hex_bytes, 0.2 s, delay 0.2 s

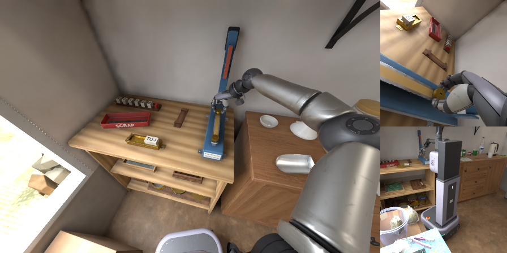R 137 384 480, 2 100 -1, -82 2 57, 21, tips 13 23 104, 20 55 105, 5 56 105, -8 34 52. Base. Head -7 46. Camera 1281, 0 72 70, 100 0 0

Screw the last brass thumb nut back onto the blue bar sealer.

7FF7FB8027FE7FACF6EF18008008008008008008008008008008007F3800800800800800
